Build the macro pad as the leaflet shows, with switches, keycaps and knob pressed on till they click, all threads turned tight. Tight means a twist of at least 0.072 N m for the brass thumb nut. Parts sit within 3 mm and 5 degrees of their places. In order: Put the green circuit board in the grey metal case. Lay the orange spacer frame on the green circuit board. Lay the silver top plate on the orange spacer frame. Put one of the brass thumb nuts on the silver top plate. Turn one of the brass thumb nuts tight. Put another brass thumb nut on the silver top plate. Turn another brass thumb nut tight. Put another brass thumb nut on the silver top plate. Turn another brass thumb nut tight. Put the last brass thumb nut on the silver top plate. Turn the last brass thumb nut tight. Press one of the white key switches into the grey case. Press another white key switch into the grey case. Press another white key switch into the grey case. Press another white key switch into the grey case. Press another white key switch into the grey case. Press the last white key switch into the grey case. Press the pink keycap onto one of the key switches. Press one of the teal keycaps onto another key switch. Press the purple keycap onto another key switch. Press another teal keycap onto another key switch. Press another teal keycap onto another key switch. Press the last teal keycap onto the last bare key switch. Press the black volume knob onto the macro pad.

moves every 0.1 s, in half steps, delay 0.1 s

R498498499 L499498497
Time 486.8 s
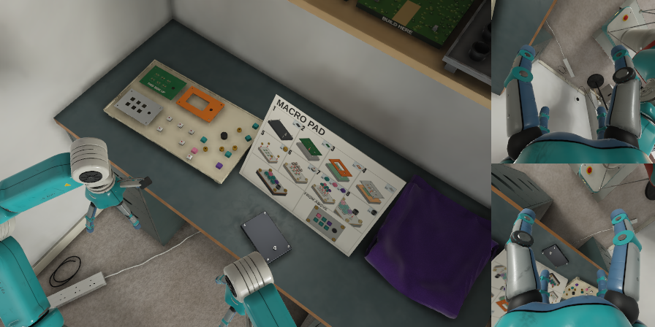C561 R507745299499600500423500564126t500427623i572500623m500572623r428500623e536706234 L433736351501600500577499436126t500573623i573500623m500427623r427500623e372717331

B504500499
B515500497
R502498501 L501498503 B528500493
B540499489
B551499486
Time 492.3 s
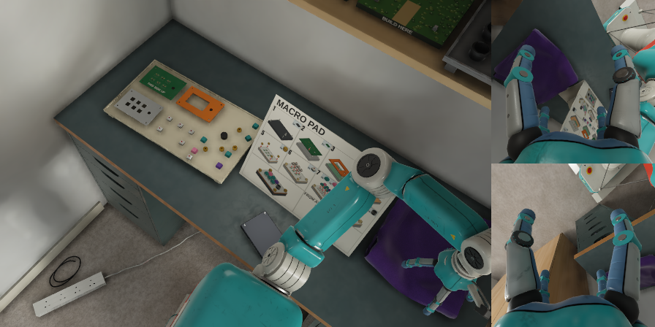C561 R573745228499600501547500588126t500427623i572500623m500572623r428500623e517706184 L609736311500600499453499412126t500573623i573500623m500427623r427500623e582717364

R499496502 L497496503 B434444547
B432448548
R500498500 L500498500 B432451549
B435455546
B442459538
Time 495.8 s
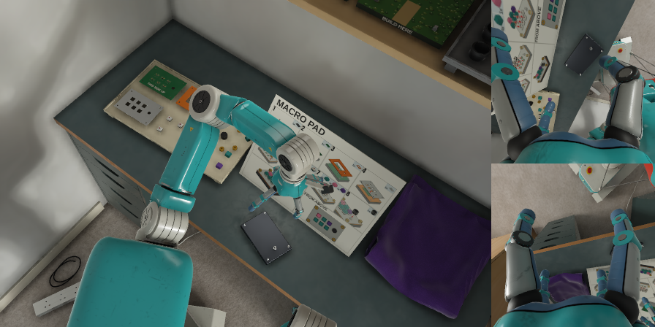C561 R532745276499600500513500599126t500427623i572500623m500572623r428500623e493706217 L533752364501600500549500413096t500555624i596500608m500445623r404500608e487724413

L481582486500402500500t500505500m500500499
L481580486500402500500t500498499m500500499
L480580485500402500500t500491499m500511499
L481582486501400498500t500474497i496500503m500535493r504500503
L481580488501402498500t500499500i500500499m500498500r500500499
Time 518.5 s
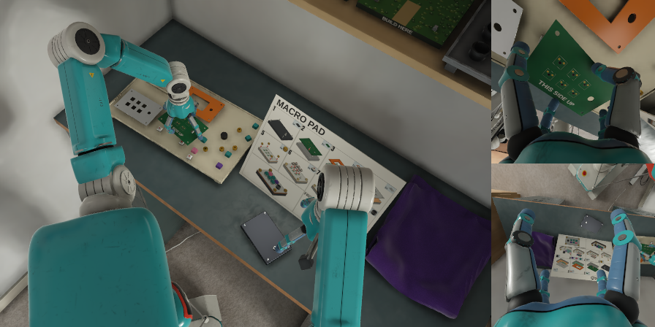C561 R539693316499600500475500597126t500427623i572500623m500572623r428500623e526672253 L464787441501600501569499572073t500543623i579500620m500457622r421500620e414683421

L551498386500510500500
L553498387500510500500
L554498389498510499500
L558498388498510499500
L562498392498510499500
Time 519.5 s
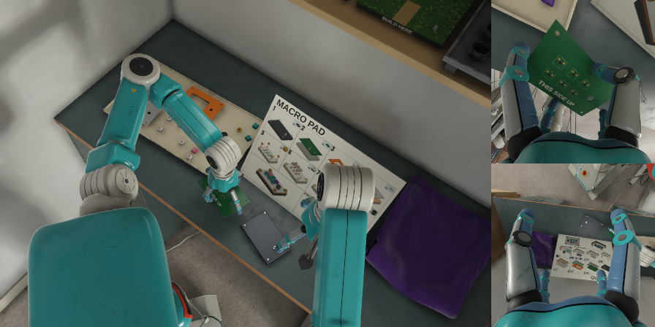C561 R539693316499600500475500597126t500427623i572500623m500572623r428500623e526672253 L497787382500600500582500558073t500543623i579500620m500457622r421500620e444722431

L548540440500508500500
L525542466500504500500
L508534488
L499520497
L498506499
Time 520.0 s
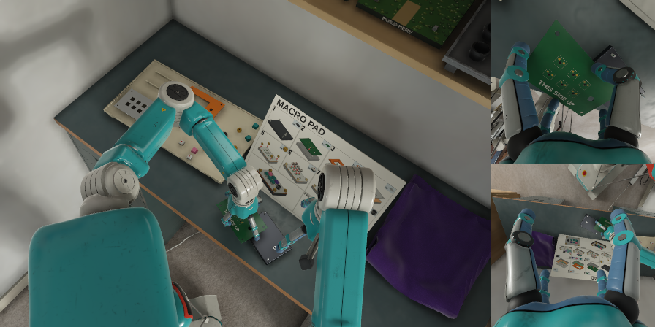C561 R539693316499600500475500597126t500427623i572500623m500572623r428500623e526672253 L508796369500600499585500553073t500543623i579500620m500457622r421500620e461737424

hold
hold
hold
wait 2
L509498490
L525498481
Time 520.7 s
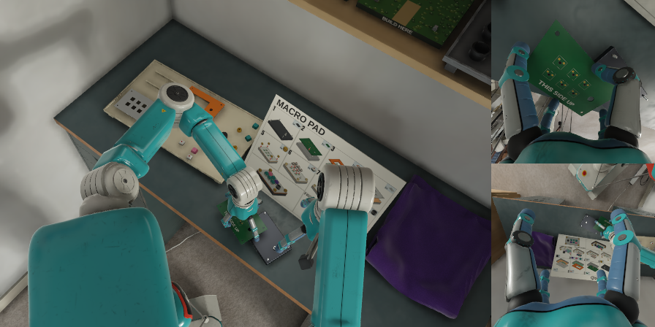C561 R539693316499600500475500597126t500427623i572500623m500572623r428500623e526672253 L508797369500600499585500553073t500543623i579500620m500457622r421500620e461738424

L548498467499500502500
L567500454
L568500452
L557502459
L533508475
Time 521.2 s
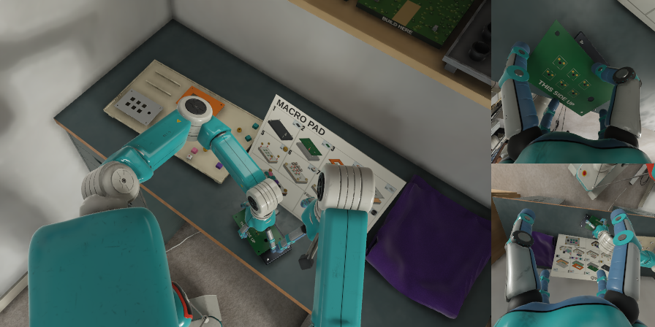C561 R539693316499600500475500597126t500427623i572500623m500572623r428500623e526672253 L521797360499600499585501553073t500543623i579500620m500457622r421500620e474742415

L514512490
L503512499
L498510499
hold
L498500499
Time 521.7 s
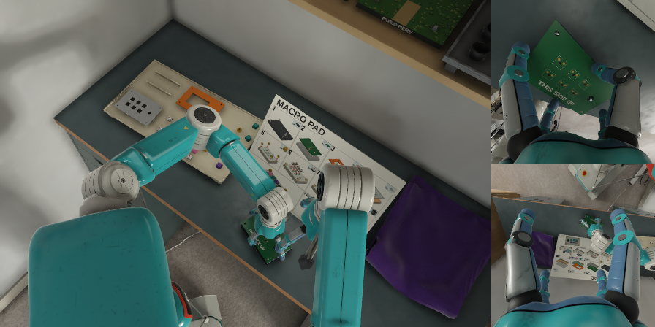C561 R539693316499600500475500597126t500427623i572500623m500572623r428500623e526672253 L526801356499600499585501553073t500543623i579500620m500457622r421500620e478745411

hold
hold
hold
L498502499
L498508499
L498512499
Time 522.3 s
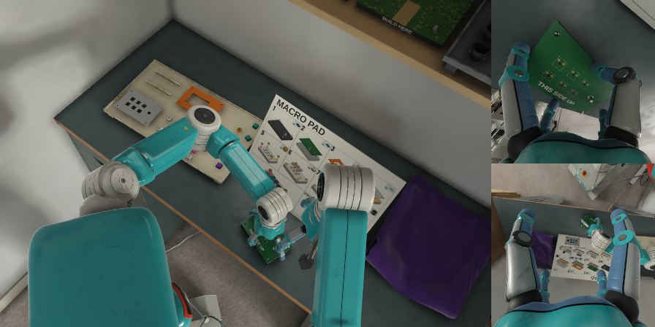C561 R539693316499600500475500597126t500427623i572500623m500572623r428500623e526672253 L526801356499600499585501553073t500543623i579500620m500457622r421500620e478745411

L498510499
L498504499
Lt500494499m500508499
L498500499t500498500m500503500
Lt500501501m500499501
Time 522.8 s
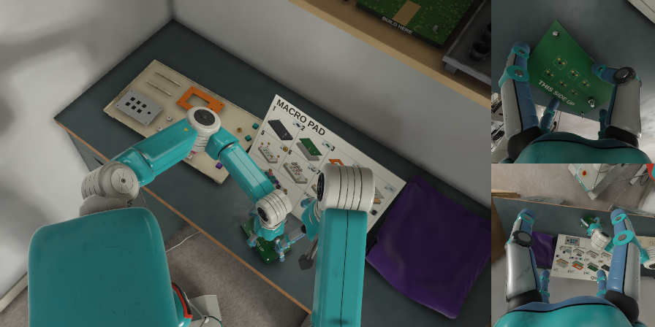C561 R539693316499600500475500597126t500427623i572500623m500572623r428500623e526672253 L526804356500600499585501553073t500543623i579500620m500457622r421500620e478746411

Lt500503501m500498501
Lt500504500m500496500
Lt500505500m500494500
L500500500t500510500i508500495m500489500r492500495
Lt500510500i513500492m500493501r487500492
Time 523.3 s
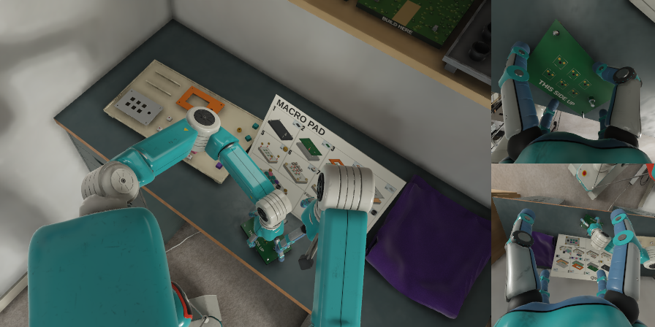C561 R539693316499600500475500597126t500427623i572500623m500572623r428500623e526672253 L526804356500600499585501553078t500546623i579500620m500454623r421500620e478746411

Lt500509500i513500492r487500492
Lt500504500i508500495m500499500r492500495
L498494499t500498500i506500495m500501500r494500495
L498484499i504500496r496500496
L500472500t500497500
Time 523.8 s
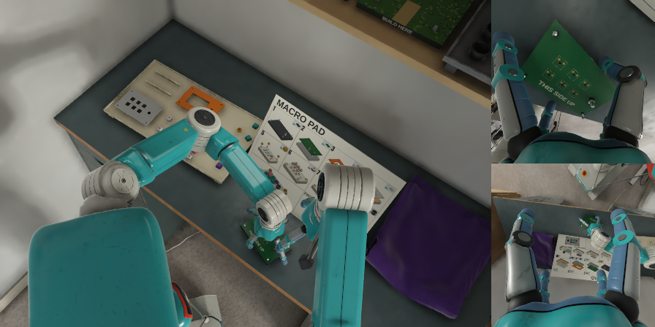C561 R539693316499600500475500597126t500427623i572500623m500572623r428500623e526672253 L526804356499600499585501553094t500555623i593500611m500448623r407500611e478746411

L500468500501500498500i502500498r498500498
L499470502t500499500i501500500r499500500
L499480502
Li501500500r499500500
L498496499
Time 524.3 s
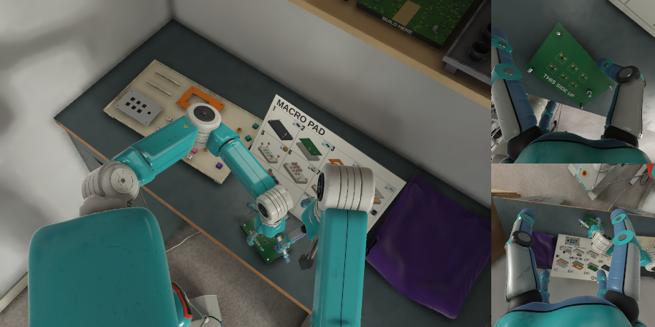C561 R539693316499600500475500597126t500427623i572500623m500572623r428500623e526672253 L526798357500600499585501553091t500552623i596500608m500448623r404500608e479743412

hold
hold
L498482499500498500500t500496500m500504500
L497462501500496500500t500489498m500512498
L491440508502496501500t500489498m500512497
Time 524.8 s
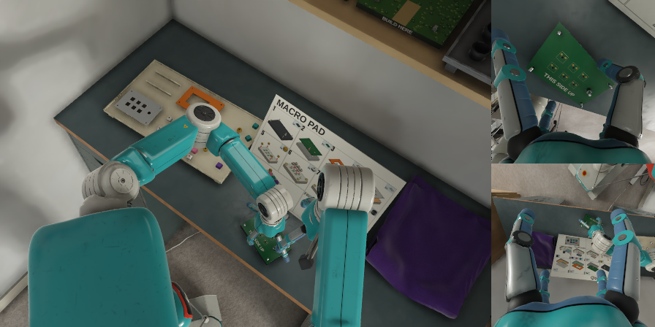C561 R539693316499600500475500597126t500427623i572500623m500572623r428500623e526672253 L526796357500600499584501554089t500551623i596500609m500449623r404500609e479743412

L480428517500494500500t500492497m500512493
L452440539500492500500t500493495i501500499m500514489r499500499
L426460562500490500500t500490492m500512491e425456558
L408480578500490500500t500487492m500511495
L403490582500490500500m500503498r499500499
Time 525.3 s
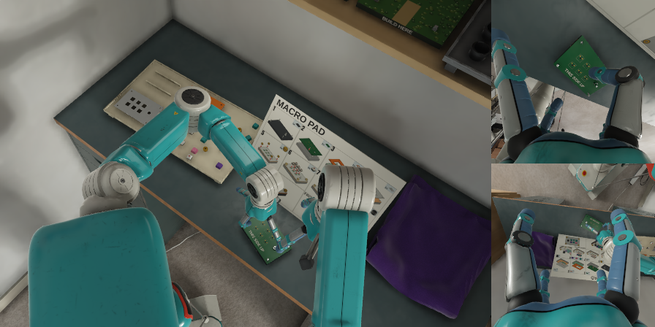C561 R539693316499600500475500597126t500427623i572500623m500572623r428500623e526672253 L517782365500600499581500559053t500536617i595500609m500469613r405500609e470733421

L402496584500490500500m500505499
L405498587499490502500t500497499
L410498593501490503500t500497499m500503500
L418498600502490501500t500505501i501500499m500504499r499500499
L430496608500490500500t500498500m500501500r498500498
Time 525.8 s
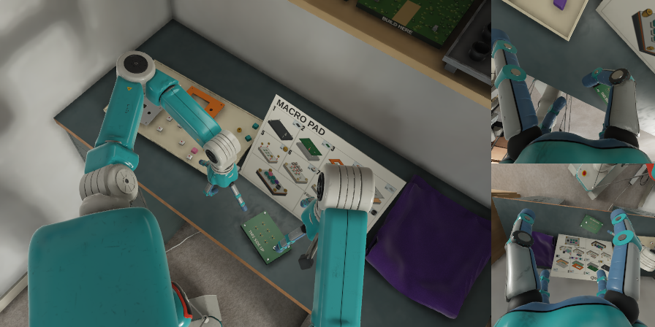C561 R539693316499600500475500597126t500427623i572500623m500572623r428500623e526672253 L492782388500600499575500566036t500525611i595500610m500476611r405500610e435714432

L441496613499488502500
L455496622500488500500i502500498
L466496626500490500500
L477496627502490501500
L487498626502490501500
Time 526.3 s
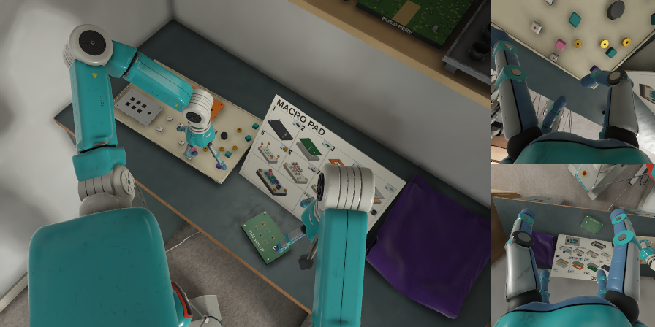C561 R539693316499600500475500597126t500427623i572500623m500572623r428500623e526672253 L477781419500600499568501574033t500523611i595500610m500477611r405500610e417687424

L496498627500490500500
L501498628500490500500
L505498630502490501500
L506498626502490501500
L508500622502490501500
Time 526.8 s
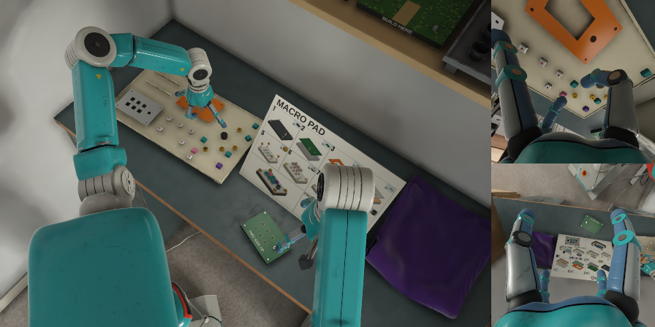C561 R539693316499600500475500597126t500427623i572500623m500572623r428500623e526672253 L476782457500600499559501580033t500523611i595500610m500477611r405500610e420697428

L505504609502492501500
L503510576502494501500
L501514542
L498508518
hold
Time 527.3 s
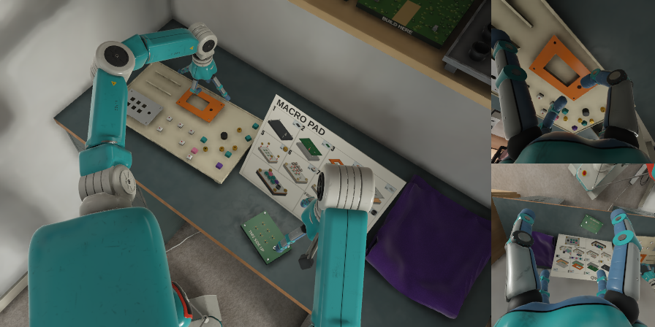C561 R539693317499600500475500597126t500427623i572500623m500572623r428500623e526672253 L478784478500600499555501583033t500523611i595500610m500477611r405500610e426709431

hold
hold
hold
L502510501501500498500e506498500
L504526501e510508501
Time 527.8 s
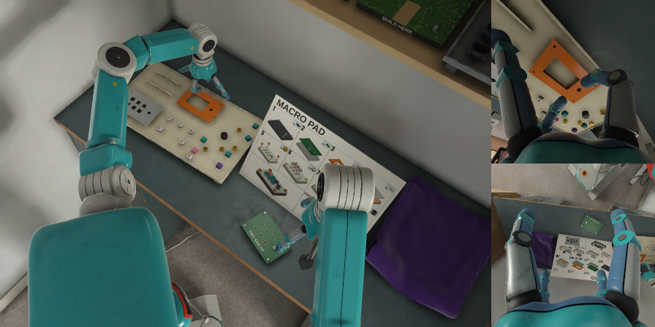C561 R539693316499600500475500597126t500427623i572500623m500572623r428500623e526672253 L478785478500600500555500583033t500523611i595500610m500477611r405500610e427710431

L506546502501500496500e510526503
L508560502
L506554502
L504538501
L500526500
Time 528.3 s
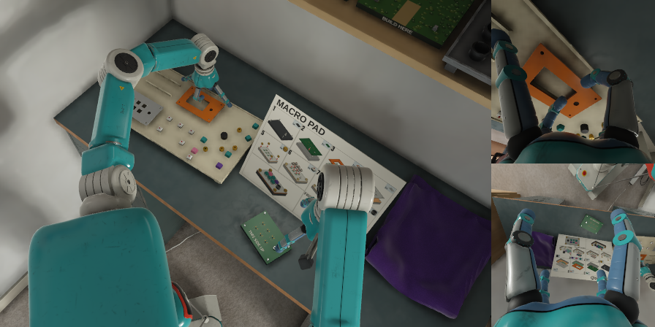C561 R539693317499600500475500597126t500427623i572500623m500572623r428500623e526672253 L480797479501600501555499583033t500523611i595500610m500477611r405500610e430716432

L498522499
L498512499
hold
hold
Lt500496500m500505501
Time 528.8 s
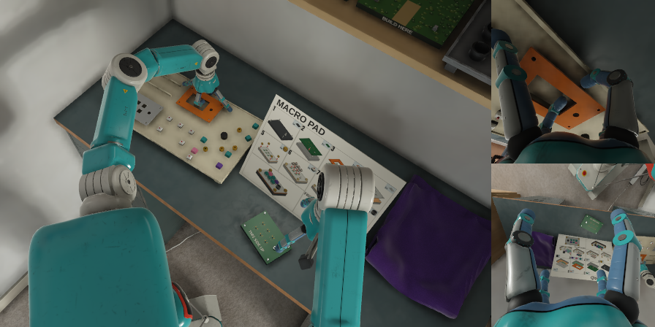C561 R539693316499600500475500597126t500427623i572500623m500572623r428500623e526672253 L480802479501600501555499583033t500523611i595500610m500477611r405500610e431719432

hold
Lt500496500m500505500
Lt500496500m500506500
Lt500496500m500506500
Lt500496500m500506500
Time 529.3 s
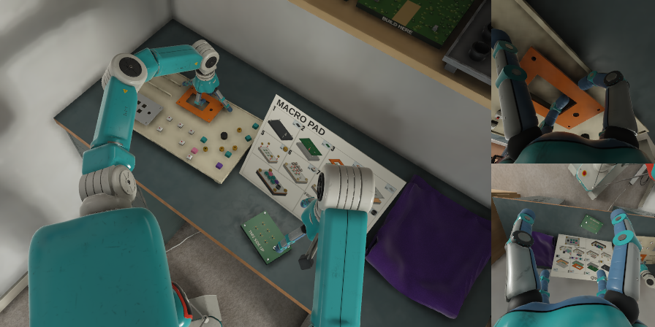C561 R539693316499600500475500597126t500427623i572500623m500572623r428500623e526672253 L480802479501600501555499583022t500518612i595500610m500483612r405500610e431719432

Lt500500499i501500499m500502498r499500499
Lt500498497i499500500m500505495r501500500
L498496499t500497497i497500503m500506495r503500503
L498488499t500496498i496500503m500506497r504500503
L500476500i496500503m500505498r504500503
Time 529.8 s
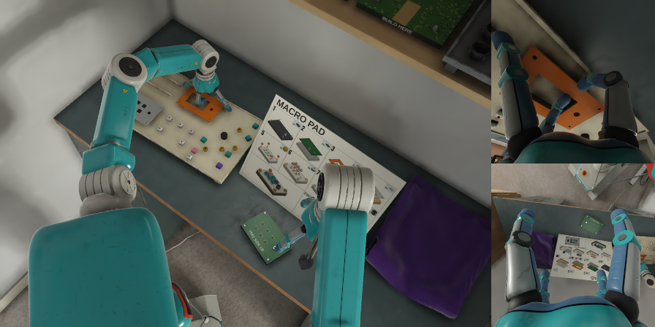C561 R539693316499600500475500597126t500427623i572500623m500572623r428500623e526672253 L480802479501600501555499583018t500517611i592500612m500486610r408500612e431719432

L500466500
L498460499i495500503r505500503
L498458499m500506496
L500466500i495500503r505500503
L500482500i495500503r505500503
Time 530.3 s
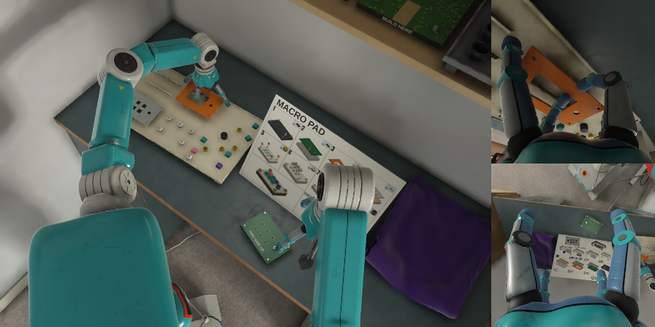C561 R539693316499600500475500597126t500427623i572500623m500572623r428500623e526672253 L480794479501600501555498583018t500516611i586500617m500485612r414500617e429714432

hold
hold
Li497500501r503500501
L498496499
R498488499e501488498 L498488499e498494499
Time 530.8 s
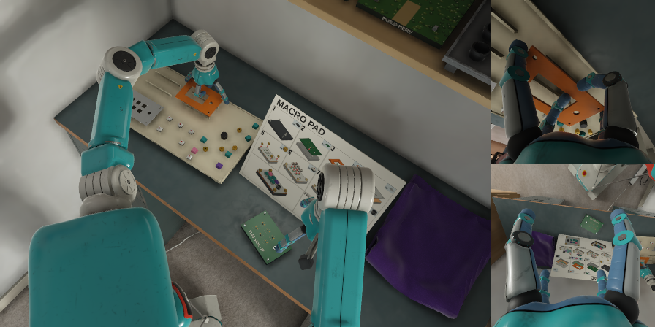C561 R539693316499600500475500597126t500427623i572500623m500572623r428500623e526672253 L480792479502600501555499583018t500516611i580500619m500485612r420500620e429713432

R498472499e499472497 L498472499e496480499
R496456499e496458499 L498456499e498466499
R496448499e493454502 L499448497e496460499
R498440499e488450505 L500440500e496456499
R500446500e491454503 L500448500e496458499
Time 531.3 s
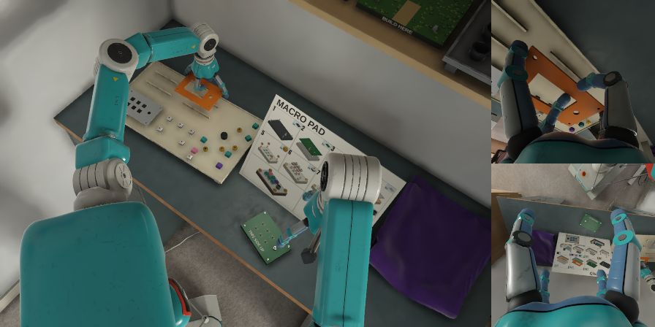C561 R539683316499600500475500597126t500427623i572500623m500572623r428500623e525664254 L480782479502600501555499583018t500516611i580500619m500485612r421500620e428707432

R498454499e496458501 L498454499e498462499
R499458497e498460499 L498458499e498464499
R500462500e501462498 L500460500e498468499
R500474500e506468495 L500472500e502474501
L498488499
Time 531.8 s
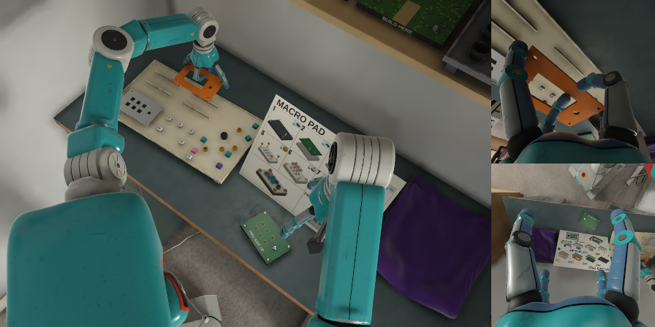C561 R539672316499600500475500597126t500427623i572500623m500572623r428500623e523652254 L480771479502600501555498583018t500516611i580500619m500485612r421500620e428696432

hold
hold
hold
hold
L503510490
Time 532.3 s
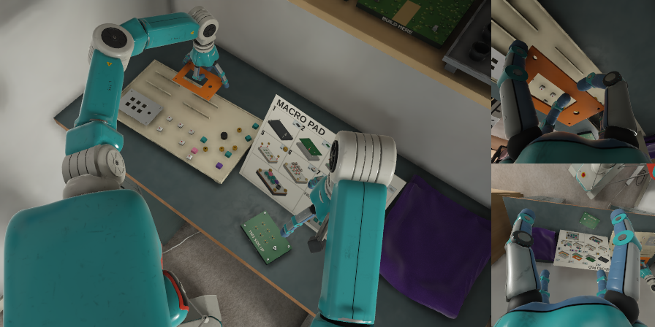C561 R539672316499600500475500597126t500427623i572500623m500572623r428500623e524650254 L480770479501600501555499583018t500516611i580500619m500485612r421500620e428695432

L507528479498502499500
L509550457498506499500
L512564435500508500500
L508566408500510500500
L500554393500510500500
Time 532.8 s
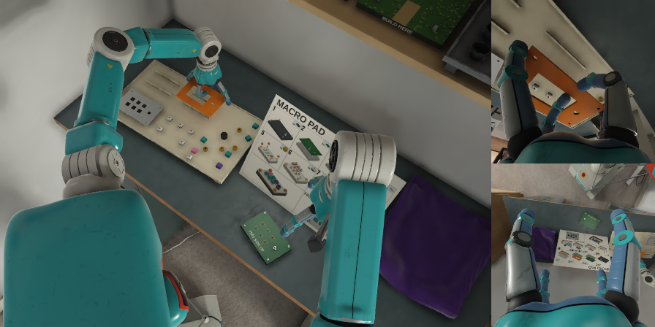C561 R539672316499600500475500597126t500427623i572500623m500572623r428500623e524650254 L482783468501600500559499581018t500516611i580500619m500485612r421500620e427697432

L489536381499510502500
L483520375497510501500
L478508371497510501500
L478502371498510499500
L486500372498510499500
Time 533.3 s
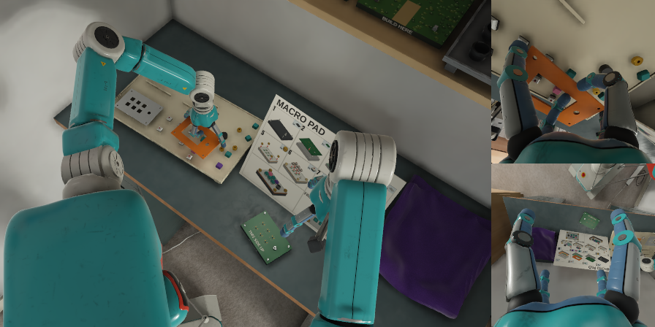C561 R539672316499600500475500597126t500427623i572500623m500572623r428500623e524650254 L478791432500600499567500574018t500516611i580500619m500485612r421500620e421692431

L499500372497510501500
L515502373497510501500
L531502376497510501500
L548500383499510502500
L562500390499510502500
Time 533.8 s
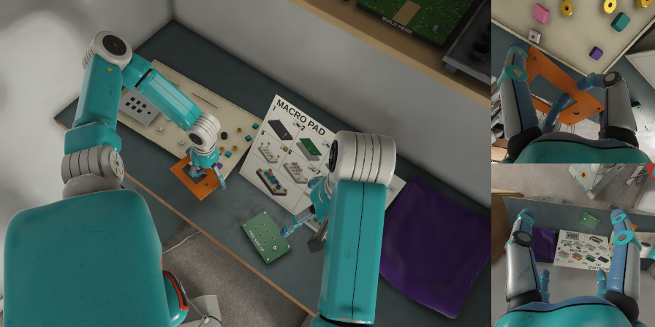C561 R539672316499600500475500597126t500427623i572500623m500572623r428500623e524650254 L482791401499600498573502568018t500516611i580500619m500485612r421500620e425700431

L570500405497510501500
L571500422498508499500e583564476
L567500435500506500500
L564500443500506500500
L571500443500508500500
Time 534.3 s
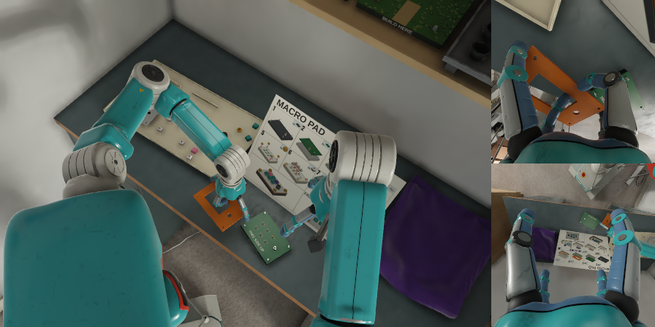C561 R539672316499600500475500597126t500427623i572500623m500572623r428500623e524650254 L501792379498600498578503563018t500516611i580500619m500485612r421500620e445720426

L583500438499508502500
L593500433499508502500
L599500433498510499500
L586502446498508499500
L568502463500506500500t500498499m500507495
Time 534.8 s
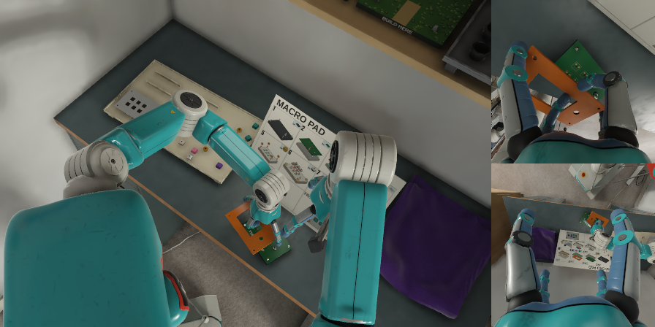C561 R539672316499600500475500597126t500427623i572500623m500572623r428500623e524650254 L525793362497600497583504556018t500516611i580500619m500485612r421500620e469730413

L550504482500504500500
L536506499
L525514506
L517518505
L507512504
